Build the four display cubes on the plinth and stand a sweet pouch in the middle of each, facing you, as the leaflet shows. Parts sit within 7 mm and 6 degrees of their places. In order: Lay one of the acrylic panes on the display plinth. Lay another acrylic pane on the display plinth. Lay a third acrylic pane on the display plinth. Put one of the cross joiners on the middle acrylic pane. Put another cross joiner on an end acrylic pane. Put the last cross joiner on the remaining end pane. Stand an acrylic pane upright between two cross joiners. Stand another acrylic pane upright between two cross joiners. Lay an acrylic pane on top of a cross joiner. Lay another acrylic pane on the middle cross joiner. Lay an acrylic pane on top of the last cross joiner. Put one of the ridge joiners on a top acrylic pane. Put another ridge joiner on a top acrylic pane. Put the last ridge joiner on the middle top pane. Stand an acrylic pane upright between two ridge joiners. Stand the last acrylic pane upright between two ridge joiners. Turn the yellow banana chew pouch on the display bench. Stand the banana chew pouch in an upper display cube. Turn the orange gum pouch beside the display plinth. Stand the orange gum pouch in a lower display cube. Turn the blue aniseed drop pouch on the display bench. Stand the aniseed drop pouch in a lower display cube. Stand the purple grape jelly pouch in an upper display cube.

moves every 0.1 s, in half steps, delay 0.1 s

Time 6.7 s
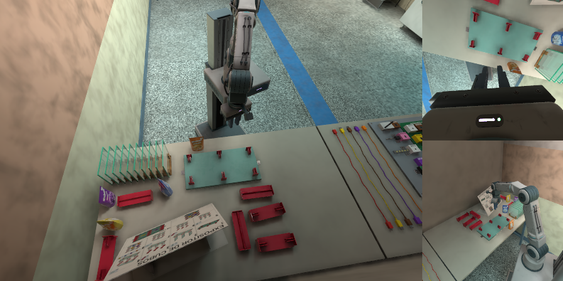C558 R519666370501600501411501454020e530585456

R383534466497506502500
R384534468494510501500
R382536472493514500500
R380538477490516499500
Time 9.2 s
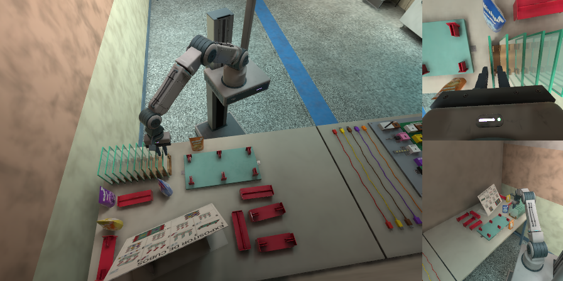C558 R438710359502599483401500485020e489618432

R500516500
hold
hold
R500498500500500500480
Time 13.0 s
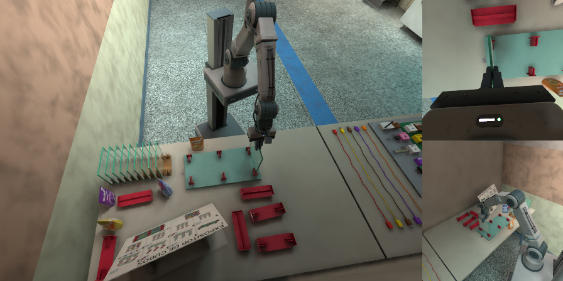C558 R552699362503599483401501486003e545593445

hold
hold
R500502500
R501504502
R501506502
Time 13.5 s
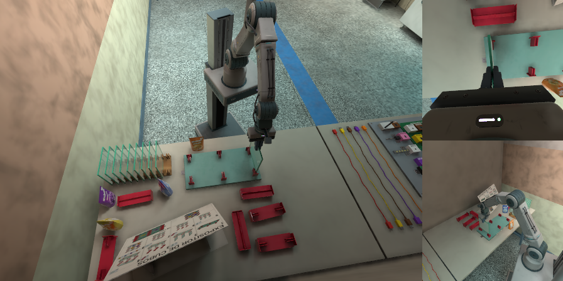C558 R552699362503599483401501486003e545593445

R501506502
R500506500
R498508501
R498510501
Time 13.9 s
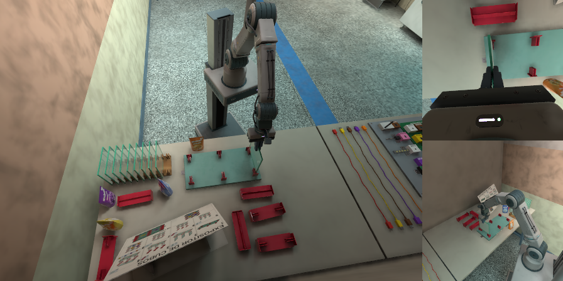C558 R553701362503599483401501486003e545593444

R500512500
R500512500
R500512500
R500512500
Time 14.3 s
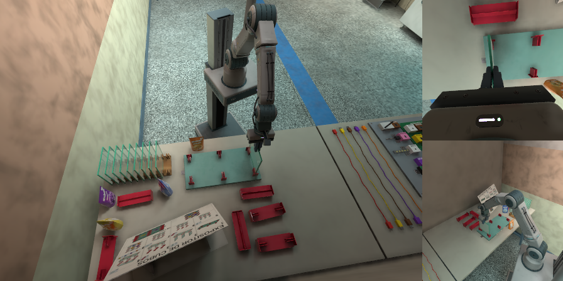C558 R552703362503599483401500486003e545594443

R500510500
R500510500
R500510500
R500512500
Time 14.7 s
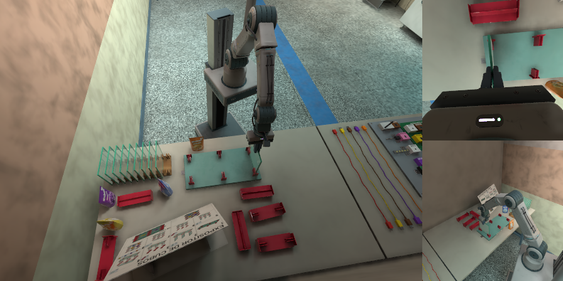C558 R552706362503599483401500486003e545595442

R500512500
R500512500
R500510500
R500510500
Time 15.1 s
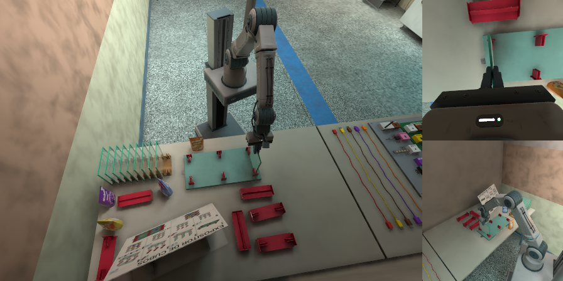C558 R552708362503599483401500486003e545596441

R500510500
hold
hold
R500500500
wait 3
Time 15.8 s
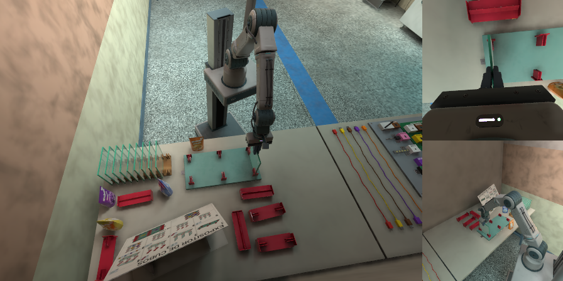C558 R552710362503599483401500486003e545596440

R500500500500500500516
hold
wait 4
R500494500
R500474500
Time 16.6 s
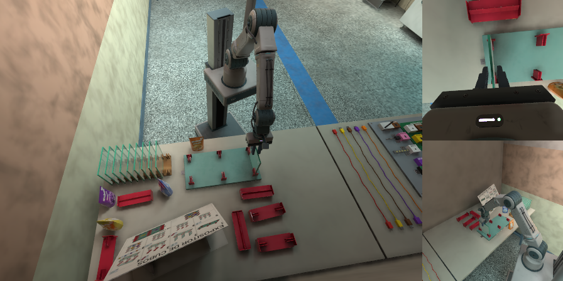C558 R552710362503599483401501486019e545596440

R500452500
R497440502
R488442500
R462452499501500502500
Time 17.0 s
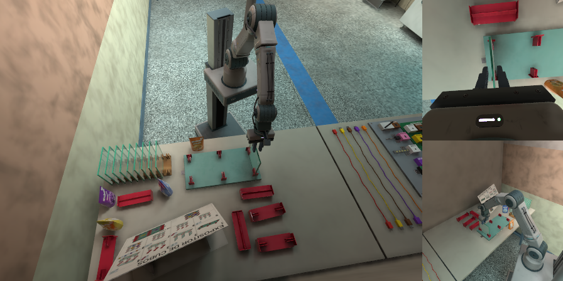C558 R552702362503598483401501486019e545593444

R432464498
R401474497
R382480497500498500500
R373484497
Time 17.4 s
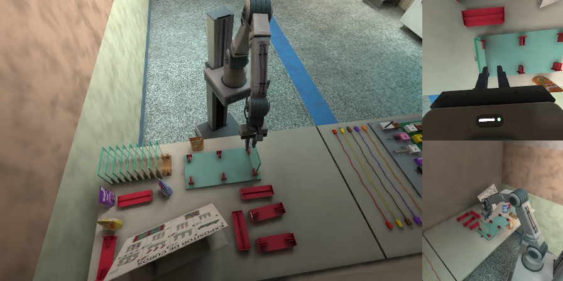C558 R540693362502599483401500486019e539591447

R372488496
R372492496
R372494496
R371496497
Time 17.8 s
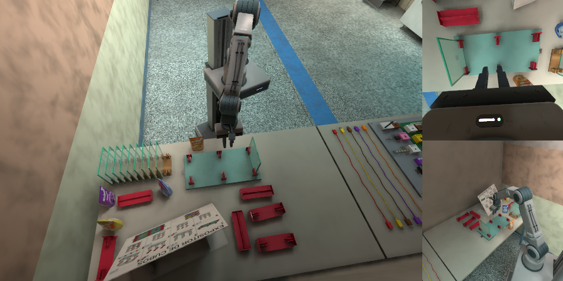C558 R510691360503599483401500485019e526592445

R371498497498500501500
R372500496
R372502496
R372504496
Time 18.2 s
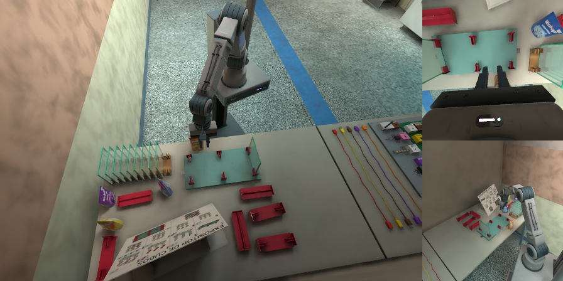C558 R487690360503598483401500485019e517595443

R371506497
R371506497
R372510496
R375514496
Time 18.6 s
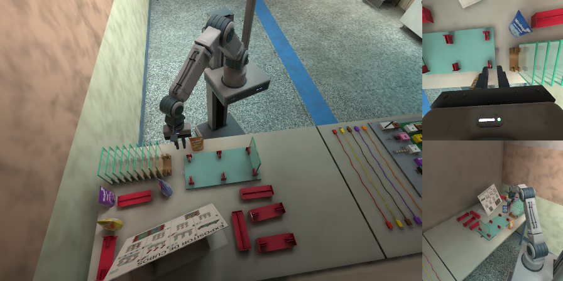C558 R460691359503598483401500485019e503603438

R381520498
R400524498
R425530498
R460532498
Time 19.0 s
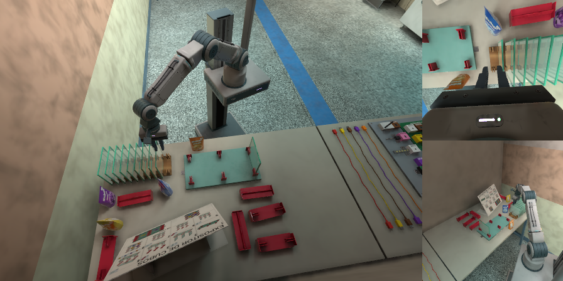C558 R436695358503598483401500485019e489616434

R484532500
R497520499
hold
hold
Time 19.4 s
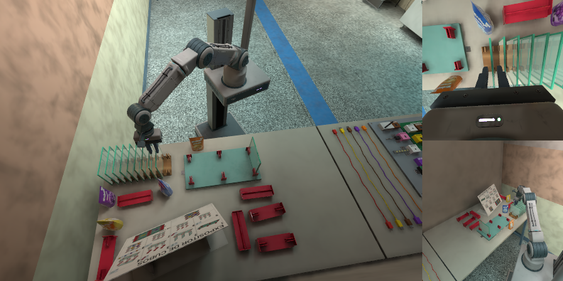C558 R430701358503598482401500485019e485621432

hold
R500500500
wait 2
R501502502
R501516502
R501532502502500499500
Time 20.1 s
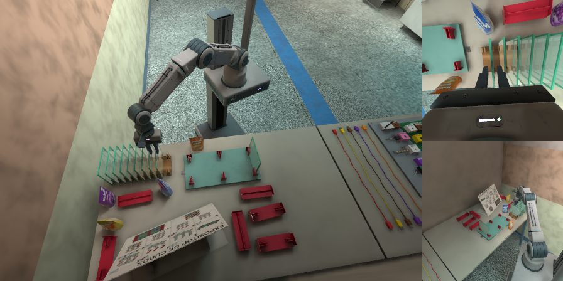C558 R430702358502598482401500485019e485622432

R501542502
R500542500
R500536500
R500530500
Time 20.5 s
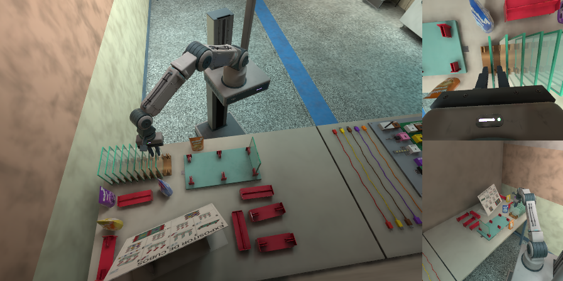C558 R430709358503599483401500485019e484624431

R500516500
hold
R503498501
R502500499500500500480
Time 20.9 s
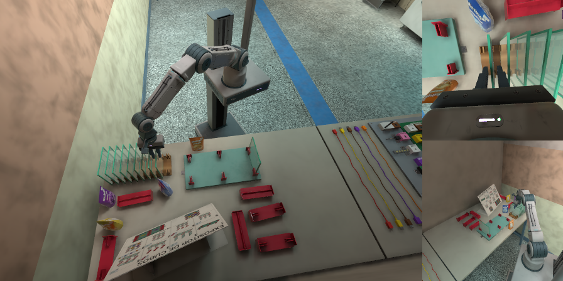C558 R430713358503599483401500485019e483626430

hold
R500500500
hold
hold
hold
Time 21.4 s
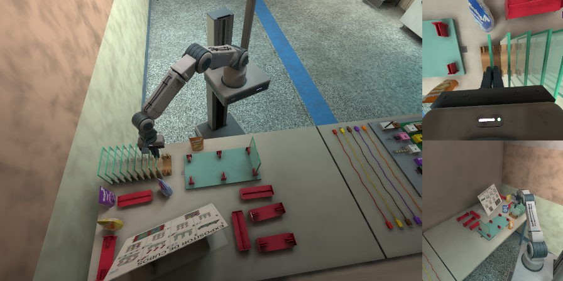C558 R430713358503599483401500485003e483626430

R500474500
R500448500
R501430502
R505432501
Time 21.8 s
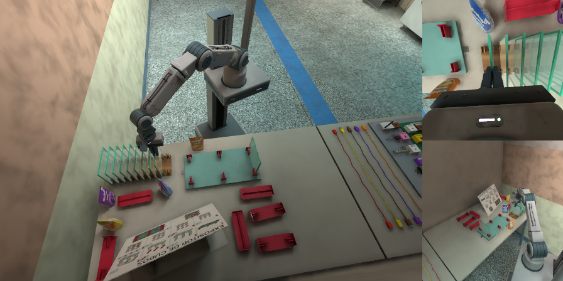C558 R430706358503599483401500485003e484624431

R527440498
R555452498
R587460498
R612466497
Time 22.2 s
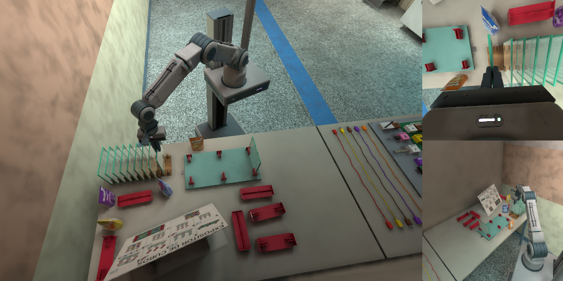C558 R440694358503598483401500485003e492613434

R625474496
R631480498
R631486498
R631490498
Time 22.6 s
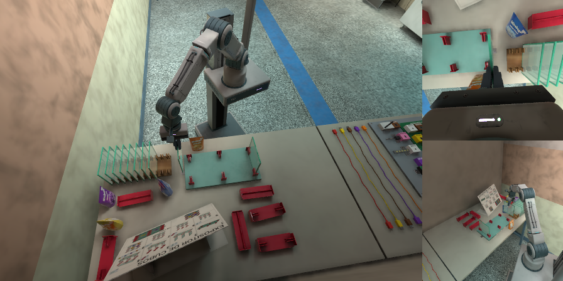C558 R464690357502599483401500485003e503604437

R630496496
R630500496
R628506497
R624514497
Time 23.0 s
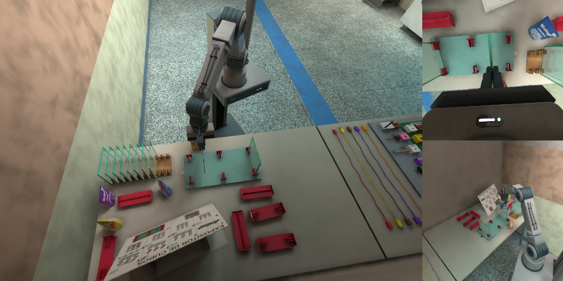C558 R491690357502599483401500485003e517596441

R605524497500502500500
R577530497
R541536499
R516538500
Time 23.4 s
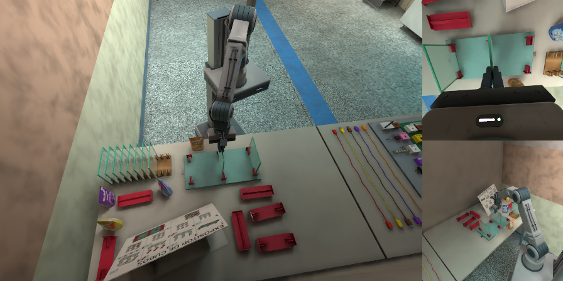C558 R510695356502599483401500486003e526594442

R503526501
R500510500
hold
hold
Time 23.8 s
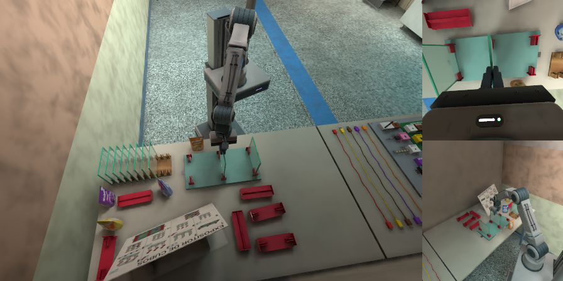C558 R511699356502599483401500486003e527596440

hold
R500500500
R500502500
R500506500
R500506500
R500508500
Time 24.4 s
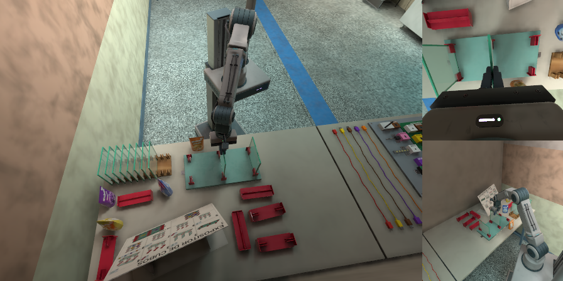C558 R511700356502599483401500486003e527596439

R500510500
R501512502
R501510502
R500510500
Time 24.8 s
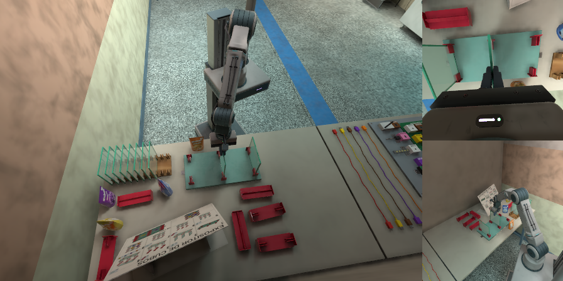C558 R511702356502599483401500486003e527597438

R500512500
R500512500
R500512500
R500510500
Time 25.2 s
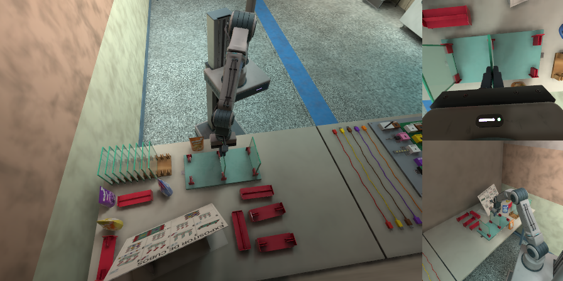C558 R511705356502599483401500486003e526598437

R500510500
R500510500
R500512500
R500512500
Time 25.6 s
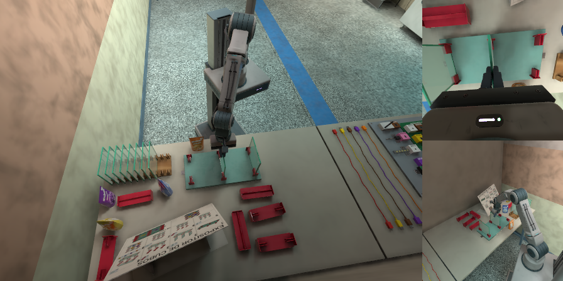C558 R511707356502599483401500486003e526599436

R500510500
R500510500
R500510500
hold
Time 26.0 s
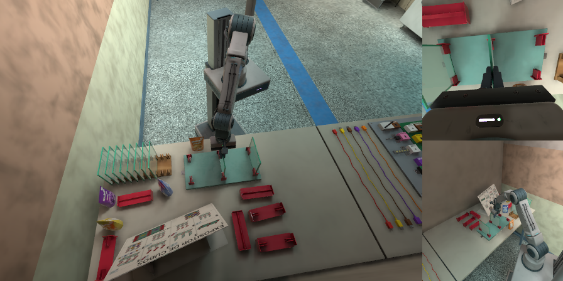C558 R511709356502599483401500486003e526599435

hold
R500500500
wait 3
R500500500500500500516
hold
